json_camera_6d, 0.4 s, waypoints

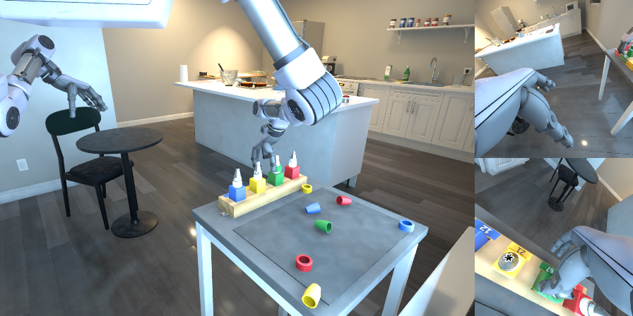R 102 35 1005, 15 97 16, -60 -4 80, 63, tips 17 6 124, 24 84 125, 5 84 125, -11 40 66, -27 38 59. L -525 -167 968, 29 93 23, -49 35 -80, 96, tips 15 12 123, 26 -105 124, 5 -106 125, -16 -106 122, -40 -102 103. Base. Camera 1347, 1 -93 -37
{"right": {"position": [0.102, 0.035, 1.005], "rotation": [-0.786, 0.219, -0.578, -0.600, -0.041, 0.799], "gripper": 0.063, "thumb": [0.017, 0.006, 0.124], "index": [0.024, 0.084, 0.125], "middle": [0.005, 0.084, 0.125], "ring": [-0.011, 0.040, 0.066], "little": [-0.027, 0.038, 0.059]}, "left": {"position": [-0.525, -0.167, 0.968], "rotation": [0.821, -0.117, -0.558, -0.493, 0.347, -0.798], "gripper": 0.096, "thumb": [0.015, 0.012, 0.123], "index": [0.026, -0.105, 0.124], "middle": [0.005, -0.106, 0.125], "ring": [-0.016, -0.106, 0.122], "little": [-0.040, -0.102, 0.103]}, "base": [0.000, 0.000, 0.000]}

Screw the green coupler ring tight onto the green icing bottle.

{"right": {"position": [0.112, 0.024, 1.033], "rotation": [-0.784, 0.223, -0.580, -0.602, -0.040, 0.798], "gripper": 0.054, "thumb": [0.013, 0.015, 0.124], "index": [0.024, 0.085, 0.125], "middle": [0.005, 0.084, 0.125], "ring": [-0.011, 0.040, 0.066], "little": [-0.027, 0.038, 0.059]}, "left": {"position": [-0.524, -0.167, 0.969], "rotation": [0.827, -0.123, -0.548, -0.480, 0.351, -0.804], "gripper": 0.096, "thumb": [0.015, 0.012, 0.123], "index": [0.026, -0.105, 0.124], "middle": [0.005, -0.106, 0.125], "ring": [-0.016, -0.106, 0.122], "little": [-0.040, -0.102, 0.103]}, "base": [0.000, 0.000, 0.000]}
